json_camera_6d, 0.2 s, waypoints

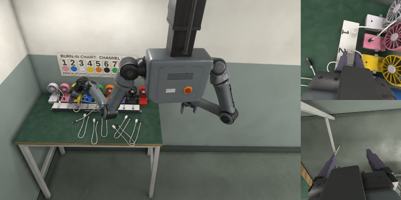R 299 91 1673, -7 77 63, 99 -5 16, 94. L -603 5 1600, -58 64 51, -3 -64 77, 25. Base. Camera 1133, 7 -77 -63
{"right": {"position": [0.299, 0.091, 1.673], "rotation": [-0.154, -0.634, 0.758, 0.986, -0.047, 0.161], "gripper": 0.094}, "left": {"position": [-0.603, 0.005, 1.600], "rotation": [-0.814, -0.427, -0.394, -0.034, -0.642, 0.766], "gripper": 0.025}, "base": [0.000, 0.000, 0.000]}

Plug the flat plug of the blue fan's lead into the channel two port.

{"right": {"position": [0.298, 0.091, 1.672], "rotation": [-0.154, -0.634, 0.758, 0.986, -0.047, 0.161], "gripper": 0.094}, "left": {"position": [-0.590, -0.029, 1.574], "rotation": [-0.814, -0.427, -0.393, -0.034, -0.642, 0.766], "gripper": 0.025}, "base": [0.000, 0.000, 0.000]}
